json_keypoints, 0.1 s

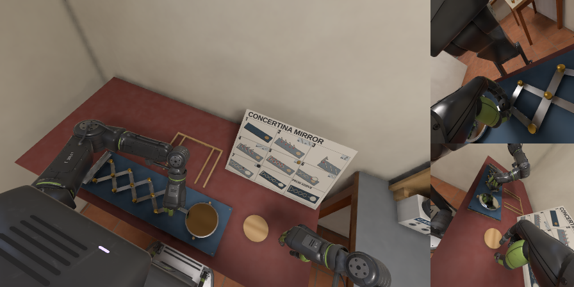R 290 -355 161, 0 0 -100, 33 94 0, 10, tips 15 29 125, 15 64 125, 7 43 74, -10 40 66, -21 39 59. L 279 59 52, 0 0 -100, 96 27 0, 22, tips 16 -27 124, 23 -64 125, 7 -64 125, -10 -41 57, -22 -41 51. Base. Camera 123 -141 838, 52 18 -84, 41 -91 6
{"right": {"points": [290.0, -355.9, 280.7, 284.9, -369.4, 160.6, 294.8, -341.5, 160.7], "thumb": [15.0, 29.3, 124.5], "index": [15.3, 64.5, 125.5], "middle": [6.6, 43.3, 74.3], "ring": [-9.9, 39.9, 65.7], "little": [-21.4, 39.3, 59.5]}, "left": {"points": [279.1, 58.5, 171.8, 299.6, 64.3, 51.8, 258.7, 52.8, 51.7], "thumb": [16.3, -26.9, 124.1], "index": [23.4, -64.4, 125.4], "middle": [6.5, -64.3, 124.8], "ring": [-9.9, -41.5, 56.7], "little": [-21.8, -40.8, 51.5]}, "base": [0.0, 0.0, 0.000]}

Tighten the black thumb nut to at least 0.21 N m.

{"right": {"points": [289.6, -355.9, 280.7, 284.5, -369.5, 160.7, 294.5, -341.4, 160.8], "thumb": [15.0, 28.8, 124.3], "index": [15.2, 64.9, 125.3], "middle": [6.5, 43.9, 73.5], "ring": [-9.9, 39.9, 65.8], "little": [-20.8, 38.6, 58.9]}, "left": {"points": [278.9, 58.8, 171.9, 292.7, 57.0, 51.9, 265.1, 60.8, 51.9], "thumb": [15.3, -37.9, 121.1], "index": [22.6, -58.6, 124.3], "middle": [6.4, -60.1, 123.3], "ring": [-9.9, -42.5, 55.7], "little": [-21.8, -41.8, 50.5]}, "base": [-0.1, -0.2, 0.000]}
